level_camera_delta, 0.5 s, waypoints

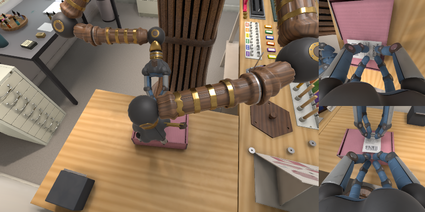R -44 614 415, -2 57 -82, -70 58 42, 14, tips 0 -16 179, 17 0 179, 0 17 179, -17 0 179. L -53 634 274, 2 97 23, 62 17 -77, 29, tips 0 25 178, 25 0 179, 0 -24 179, -25 0 179. Base. Camera 728, -5 85 53, 100 5 0

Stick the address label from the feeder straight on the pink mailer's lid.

R499500499499502500500t500500500i500500500m500500500r500500500 L504506524494500501510t500508504i500500500m500499500r496499502 B500499500
